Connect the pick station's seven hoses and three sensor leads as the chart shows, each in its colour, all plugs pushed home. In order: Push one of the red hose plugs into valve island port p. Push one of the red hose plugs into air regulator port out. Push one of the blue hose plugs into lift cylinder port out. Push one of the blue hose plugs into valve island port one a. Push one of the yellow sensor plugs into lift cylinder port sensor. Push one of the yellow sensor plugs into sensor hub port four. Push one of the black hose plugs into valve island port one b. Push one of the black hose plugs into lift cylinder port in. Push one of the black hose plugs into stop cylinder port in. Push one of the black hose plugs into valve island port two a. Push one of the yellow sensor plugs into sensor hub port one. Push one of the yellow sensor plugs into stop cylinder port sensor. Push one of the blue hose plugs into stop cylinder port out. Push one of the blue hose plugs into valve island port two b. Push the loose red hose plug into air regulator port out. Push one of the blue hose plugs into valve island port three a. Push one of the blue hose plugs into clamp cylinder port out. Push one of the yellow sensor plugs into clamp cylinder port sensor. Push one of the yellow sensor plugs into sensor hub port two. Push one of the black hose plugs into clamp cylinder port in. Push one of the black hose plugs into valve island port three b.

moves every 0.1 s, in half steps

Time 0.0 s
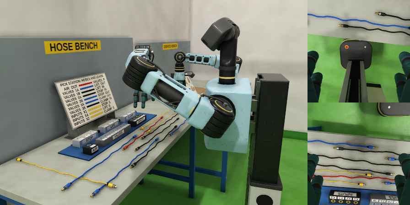C515 R538580607500600500467500406112t519434631i519566631m481566631r481434631e613537595 L489569517500600500533500594112t519566631i519434631m481434631r481566631e489526441

R503498497 L503498497
R503494497 L503494497
R503484497e499488502 L503486497e500486503
R501470498e499472502 L501470496e499472502
R500454497e499456502 L501454496e499456502
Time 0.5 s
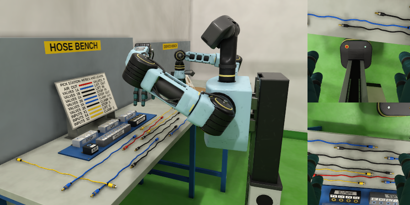C515 R539577607500600500467500406112t519434631i519566631m481566631r481434631e613535595 L489565517500600500533500594112t519566631i519434631m481434631r481566631e489524441

R501442496e496448502 L501440496e500448503
R501432496e496446502 L503434497e503442505
R503436497e497446500 L501436498e503444505
R503442497e497448500 L501444498e502446504
R503448497e499450502 L501448498e500450503
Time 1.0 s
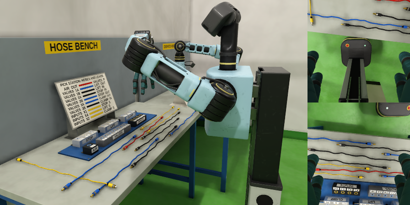C515 R538564607500600500467500406112t519434631i519566631m481566631r481434631e613524595 L489552517500600500533500594112t519566631i519434631m481434631r481566631e490512441

R503448497e499450502 L503448497e499450502
R503448497e499448502 L501448496e499448502
R503444497e499446502 L501446496e500446500
R501444496e497446500 L501446496e502446501
R500448497e497450500 L503448497e500450503
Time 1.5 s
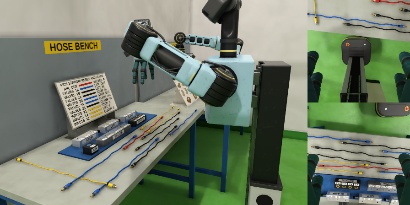C515 R538552607500600500467500406112t519434631i519566631m481566631r481434631e613512595 L489541517500600500533500594112t519566631i519434631m481434631r481566631e490501441

R501450498e499452502 L503450497e500452503
R501454498e499452502 L503456497e499454502
R503464497e502456501 L503466497e497458500
L501480496
hold
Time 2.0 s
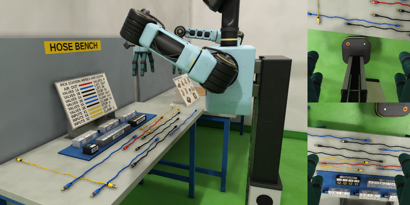C515 R538545607500600500467500406112t519434631i519566631m481566631r481434631e613502595 L489534517500600500533500594112t519566631i519434631m481434631r481566631e489491441

hold
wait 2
L503498497
Rt500506500i500494500m500494500r500506500 Lt500494500i500506500m500506500r500494500
R505500497497500500500t500512500i500488500m500488500r500512500 L499500494503494497500t500488500i500512500m500512500r500488500
R510506498494500501500t500512500 L496502489505486491500t500488500i500512500m500512500r500488500
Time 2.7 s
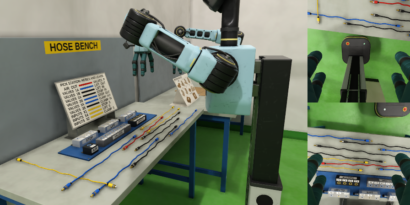C515 R539545607500600499467499406100t519442632i519558632m481558632r481442632e613502595 L489534517501600500532499595100t519558631i519441631m481441631r481559631e489491441

R508512499489500501500t500511500i500489500m500489500r500511500 L490506484507478485500t500489500i500511500m500511500r500489500
R507518498486498501500t500511500i500489500m500489500r500511500 L482510480507472482500t500489500i500511500m500511500r500489500
R504526498483498502500t500511500i500489500m500489500r500511500 L478518477509466476500t500489500i500511500m500511500r500489500
R501534498479498503500t500511500i500489500m500489500r500511500 L473524473509460471500t500489500i500511500m500511500r500489500
R498544499474498507500t500511500i500490500m500490500r500510500 L471532469511450462500t500489500i500511500m500511500r500489500
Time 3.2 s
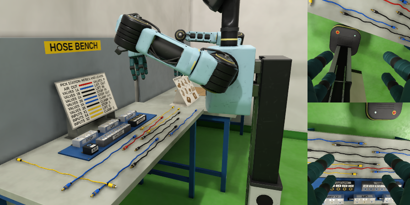C515 R539551607498599486468486406068t519459631i519543632m481543632r481457632e614504595 L485537513517598508507490599068t519541631i519457631m481457631r481543631e485495434

R497548497471498510500t500511500i500489500m500489500r500511500 L471538466513442456500t500489500i500511500m500511500r500489500
R494552498470498511500t500512500i500489500m500489500r500511500 L476542470512440453500t500489500i500511500m500511500r500489500
R491554495470500514500t500512500i500489500m500489500r500511500 L482544475511442452500t500488500i500512500m500512500r500488500
R487558494469500519500t500513499i500488499m500488499r500512499 L487546481511444449500t500488500i500512500m500512500r500488500
R482562493471502523500t500508499i500488499m500488499r500512499 L495548488513444446500t500489500i500513500m500513500r500487500
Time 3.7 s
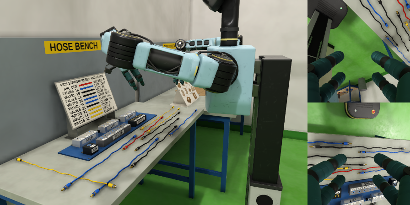C515 R537563606488592463472462412035t519477631i519528631m481528631r481472631e614508596 L480546508542586530460488591035t519524631i519473632m481473632r481527632e480507421

R476564491471502526500t500506500i500488500m500488500r500512500 L501548496514446445500t500494500i500508500m500508500r500492500
R472564487474504528500t500504500i500495500m500495500r500505500 L507544504517448444500t500496500i500506500m500506500r500494500e498560446
R461568481476504532500i500495500m500495500r500505500 L514542517519450443500t500496499i500505499m500505499r500495499
R452572479478506536500t500506498i500491497m500491497r500509497 L521538528523450441500t500491497i500512496m500512496r500488496
R440576472479508542500t500501500i500499500m500499500r500501500 L528532541527450442500t500499500i500502500m500502500r500498500
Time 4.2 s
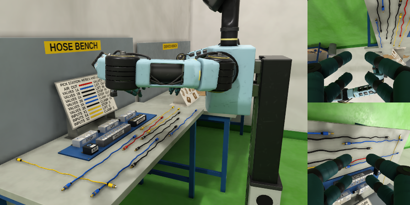C515 R528578603468578447481440423016t519484630i519516630m481516630r481484630e612513598 L483555513556558559426503568013t519514630i519485630m481485630r481515630e480521409

R430578466482512544500t500499500i500500501m500500501r500500501 L532524552532450446500
R414578453485514547500i500502501m500502501r500498501 L535512565538450451500t500504501
R403574441488516550500 L536502573543450457500
R394564431492518548500 L533490576545448467500t500501500i500499500m500499500r500501500
R387552423495520547500 L527482574544448474500
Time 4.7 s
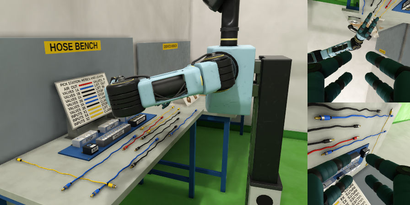C515 R507593592439556444497428431020t519482631i519518631m481518631r481482631e606524602 L490556529542520589409516539019t519518631i519482631m481482631r481518631e482537405

R385536416497522542500 L518476566538446485500
R385522410499522538500 L509474559532444493500
R384506405500522534500 L496476546524440502500
R385492400503522531500 L488482537517438511500
R389478399506522528500 L478490523506438518500
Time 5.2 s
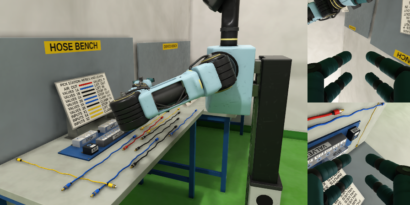C515 R481597574419537455506428431020t519482631i519518631m481518631r481482631e595539603 L488552541502501600401513501020t519518631i519482631m481482631r481518631e484547408

R395466398507520524500 L473500511494440523500
R400452395510518519500 L461514497480440528500e477444538
R406442391513516516500 L454530483466440532500
R419436394517514511500 L450542469452444533500
R430436399519512508500e408504486 L451550459444452534500
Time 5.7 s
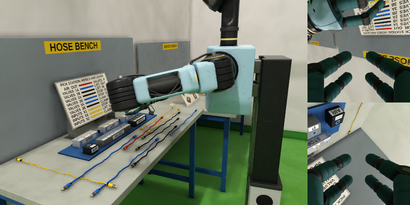C515 R460587552410530468506435424020t519482631i519518631m481518631r481482631e579549600 L478558538459515590409488460020t519518631i519482631m481482631r481518631e479537416

R446438409523508503500 L453556451435458532500
R456444415526504500500 L453560443432464529500
R470450421528502497500 L454562436427470526500
R477458427531500494500 L455562429424474523500
R485468433533498491500e448478488 L457560423422478519500e500448528
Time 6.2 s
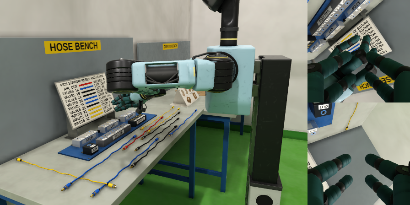C515 R451578536409536477503452412018t519482631i519516631m481518631r481482631e561546597 L467571525434542562426449456020t519518631i519482631m481494626r481518631e478526422

R490470440536496488500i500501500e428458477 L458568419420480515500e500454531
R500474443537496484500e431444480 L458568416420482512500m500481508
R506482448541496482500i500508501e429440476 L456566415418484508500m500472513
R511498462547496477500i500508501e438448472 L460558407418486502500m500485506
R514512473553494474500i500503500 L465554398416488498500m500497501
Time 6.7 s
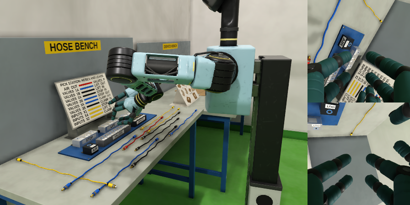C515 R451575526415552488503481402021t519482631i519519631m481518631r481482631e548537592 L457586505425563522434427485020t519518631i519482631m481478632r481519631e478518426

R521522484557492472500i500500501 L470550392415488493500m500503499
R525530495561490470500i500499500 L474546390418488490500
R529540506562488466500 L478542391422488485500
R533546517565488462500 L484538396427488482500
R538552529564488460500 L489536403433488478500
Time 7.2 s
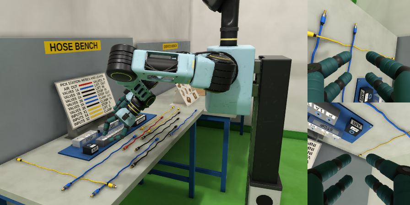C515 R457584527431571510512525404020t519482631i519518631m481518631r481482631e538529585 L452596480432570477427435520020t519518631i519482631m481482631r481518631e478517429

R544554538564488457500e464472462 L495534408438488478500
R549558548563488451500 L500532415442488476500
R554560554563488448500 L505530419447488477500
R555560559560488446500 L510528428452488476500
R559558561559488445500 L515528435457490477500
